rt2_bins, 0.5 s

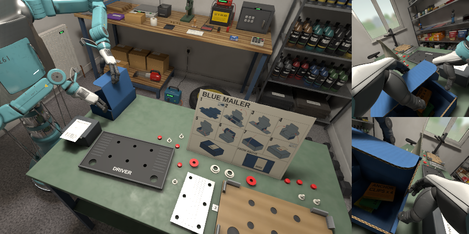R 460 53 904, 4 35 -93, 99 -16 -2, 60, tips 15 9 124, 21 84 125, 4 84 125. L 461 159 1004, -2 -39 -92, -94 31 -11, 83, tips 15 2 124, 21 -97 125, 4 -96 125. Base. Camera 1009 -492 1540, -19 68 -70, 95 32 6

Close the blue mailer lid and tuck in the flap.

0 128 128 128 128 128 128 103 128 128 128 128 128 128 128 128 128 95 130 122 147 183 130 40 128 128 128 128 129 128 128 129 128 128 128 128
